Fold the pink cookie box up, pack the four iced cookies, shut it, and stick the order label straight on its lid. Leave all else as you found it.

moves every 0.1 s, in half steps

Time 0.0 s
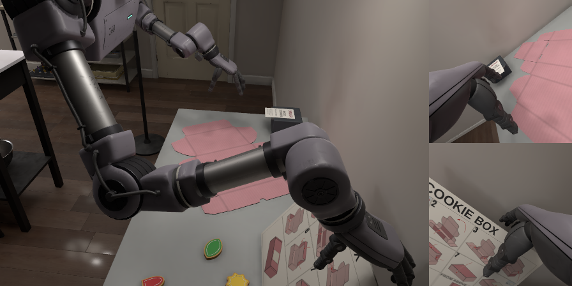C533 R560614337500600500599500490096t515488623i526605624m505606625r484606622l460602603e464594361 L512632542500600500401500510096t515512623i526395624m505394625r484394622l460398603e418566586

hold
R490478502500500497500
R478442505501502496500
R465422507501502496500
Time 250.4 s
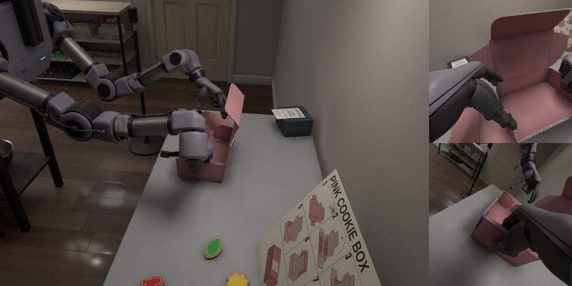C533 R486662461499598518510482598005t515533625i521553624m505553623r488543555l472541551e411614450 L498645517496586450401506516093t515509624i525402627m505401625r489460566l473462559e401634547

Lt500503499m500493500
Lt500499500i500499500m500500499
L501506498t500496501i500505501m500505500
L503514500t500493501i499508501m500509500
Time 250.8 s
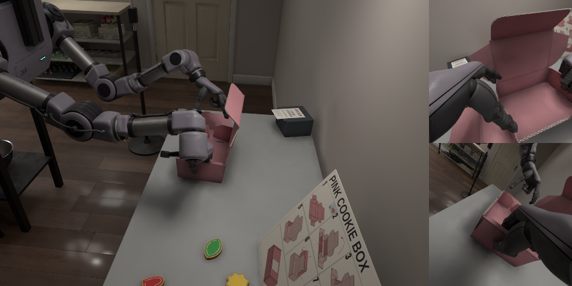C533 R486662461499598518510482598005t515533625i521553624m505553623r488543555l472541551e411614450 L498645517497586450401506516096t515511623i526396625m505395625r489460566l473462559e400634547

L503518500t500492501i500505500m500506500
L506518500t500494500i500504499m500505500
L504514498t500498500i500499500m500501500
Lt500491501i500504501m500505500r500500499l500500499
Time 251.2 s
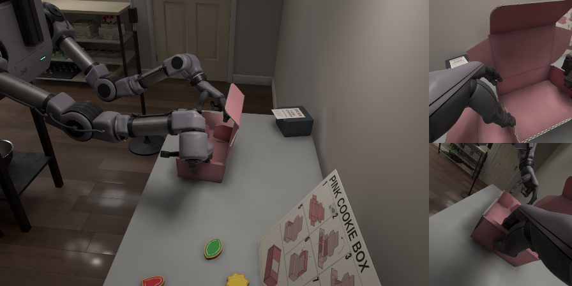C533 R486662461499598518510482598005t515533625i521553624m505553623r488543555l472541551e411614450 L499648517496586450402506516084t515502624i525404625m505403625r489460566l473462559e400635548

Lt500499500i500502500m500502500r500500501l500500501
Lt500493500i500504500m500503500r500499500l500500499
Lt500503499i500500499m500499500l500500501
hold
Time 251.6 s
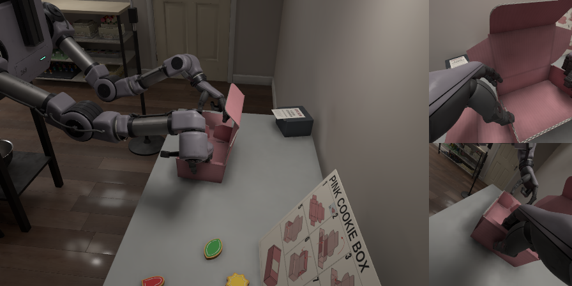C533 R486662461499598518510482598005t515533625i521553624m505553623r488543555l472541551e411614450 L499649517496586450401506516075t515497625i525407626m505406625r489460566l473462559e400635548

Li500499500m500499500
L499508502r500501501
L496520502
L493528502
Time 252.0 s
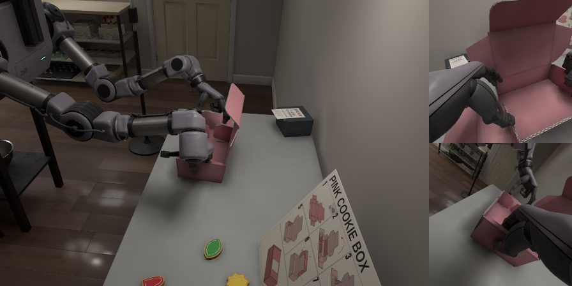C533 R486662461499598518510482598005t515533625i521553624m505553623r488543555l472541551e411614450 L499651517496586450401506516080t515501624i525406625m505405625r489460566l473462560e400636548

L492532503t500497500m500501500
L493528502t499493501i500504500m500504501
L492528501t499492501i500505500m500506501
Rt503517495 L491528498t499493500m500506501
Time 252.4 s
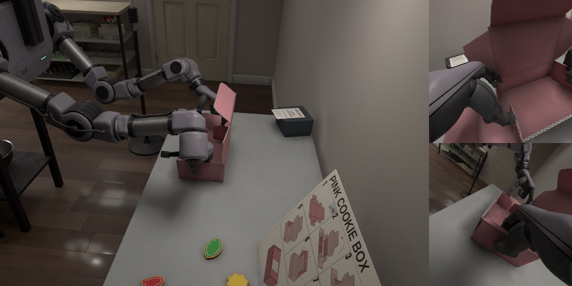C533 R487662461500598518510482598005t514532625i521552623m505553622r488543555l472541551e411614450 L498653518498586449402508516071t516497625i525409625m505412624r489460567l473462560e398638548

L493526499i500505500
L492528501t500500499i500501500m500501502
L489530501t500488500i499507500m500507501r500499498l500500498
L489532501t501478499i499511500m500511501r500500497
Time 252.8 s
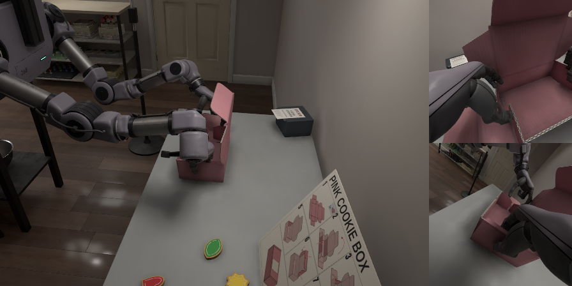C533 R487661461500598518510482598005t514532625i521552623m505553622r488543555l472541551e411614450 L499653518500586449402509516065t515493624i524412625m505414623r489460567l473462560e397639548

L487534500t501479498i499511499r500500497l500500497
Lt501492499i500505499m500508501r500500497
Lt499513501i500496500m500504503r500500502l500500502
Lt499519502i501491501m500500504
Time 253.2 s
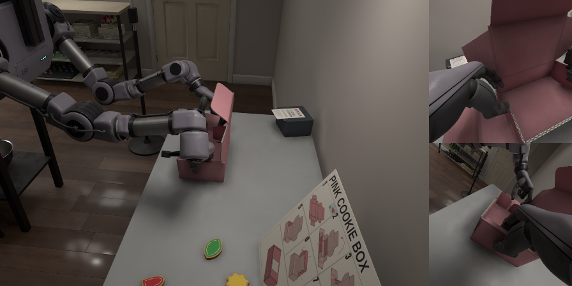C533 R487661461500598518510482598005t514532625i521552623m505553622r488543555l472541551e411614450 L499653518501586449402511516043t516476623i523422625m505415623r489460563l473462557e397639548

hold
Lt499513500
Lt500504500
R494502500 L494504500500500500500t500501500m500500504
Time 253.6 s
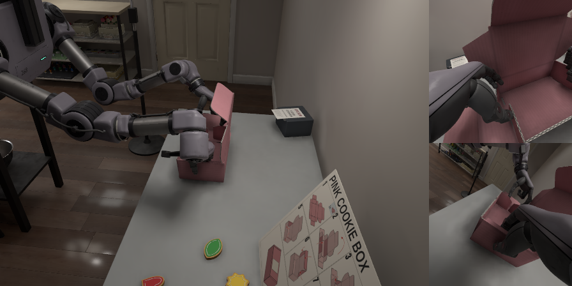C533 R487661461500598518510482598005t514532625i521552623m505552622r488543555l472541551e411614450 L499653518501586449402511516063t515492624i524415626m505414624r489460566l473462560e396639548

hold
hold
Lm500501501
L498508499
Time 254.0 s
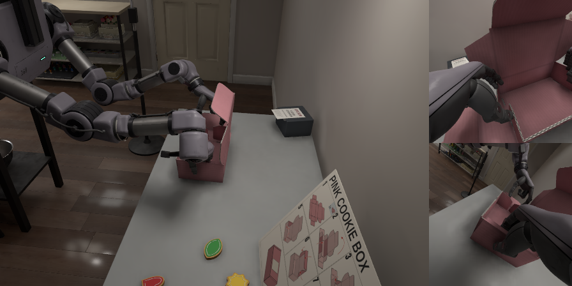C533 R487661461499598518510482598005t514532625i521552623m505553622r488543555l472541551e411614450 L498653518503586449402513516062t515492625i524415626m505414627r489460566l473462560e396639548

Lm500501500
L494520498502502510500
L490536497503502515500m500501499
L487542497503502515500
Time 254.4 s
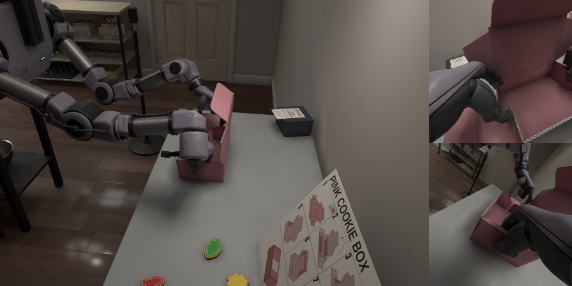C533 R487661461500598518510482598005t514532625i521552623m505553622r488543555l472541551e411614450 L498653518501586449402510516062t515492625i524415626m505415626r489460566l473462560e397638548

L484544500
hold
L483542498
hold
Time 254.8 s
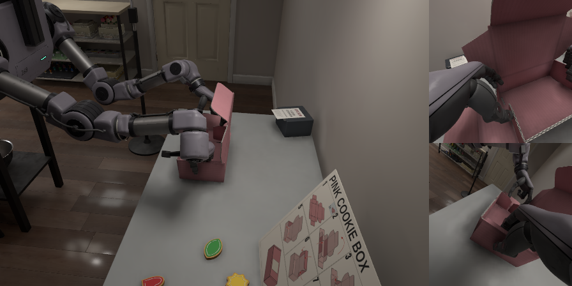C533 R487661461500598518510482598005t514532625i521552623m505553622r488543555l472541551e411614450 L499653518500586449402510517063t515492625i524415626m505414623r489460566l473462560e397639548

Lm500501504
hold
R494504500504508501500 Lm500501505
R493504499508520499500
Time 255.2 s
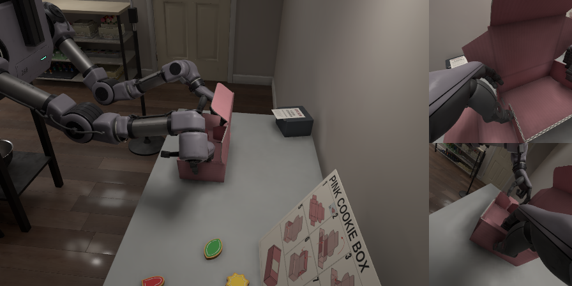C533 R487661461500598519512481598005t514532625i521552623m505552622r488543556l472541551e410616449 L499653518501586449402511517062t515492625i524415626m505414623r489460566l473462560e396639548

R491504498511526499500 Lm500501505
R491502498511528499500
R493502499511528499500t505519495
R491504498514528499500
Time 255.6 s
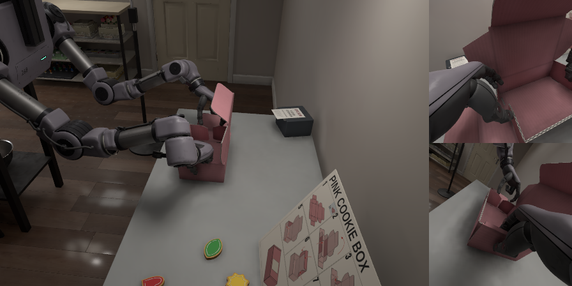C533 R487661461507596526532473591006t513530625i521550622m505553623r488543556l472541551e402628447 L499653518501586449402511517062t515492625i524415626m505415625r489460566l473462560e396639548

R491504498511520499500
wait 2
R496502499
Rt507520494i500495498m500493496 Lm500500504
Rt507521494i499494498m500492496
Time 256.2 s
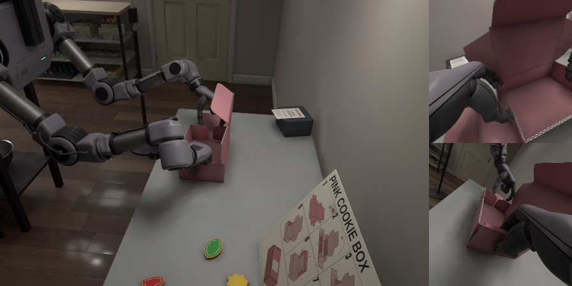C533 R487661461510595528537470588007t512530625i521550623m505554623r488543557l472541551e399632445 L498653518501586449402511517062t515492625i524415626m505415625r489460566l473462560e396639548

R493506499t508525491i499492496m500490494
R491510498
R489514498t508525491
R487518500m500489494
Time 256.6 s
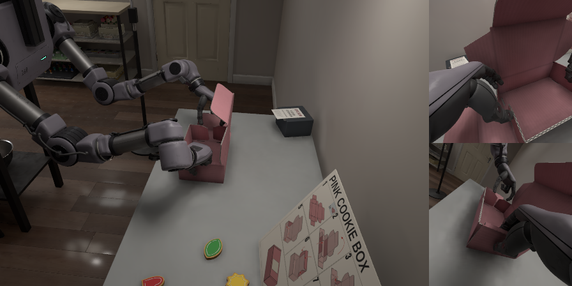C533 R487662460510595528537470588006t513531625i521550623m505555624r488543557l472541551e398633445 L499653518501586449402511517062t515492625i524415626m505415625r489460566l473462560e396639548

R486522498
R483528498502502504500
R481534497 Lm500498503
R479538497t504527490i500495498m500493496
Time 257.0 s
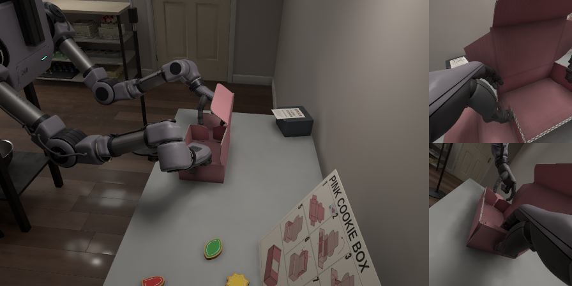C533 R487662460512595528537469588006t513532625i521551623m505555624r488544557l472541551e397634445 L499653518501586449402511517061t515492625i524415626m505416626r489460566l473462560e396639548

R477544496 L482546500m500497503
R476548498 Lm500496503
R476550498
Lm500495503
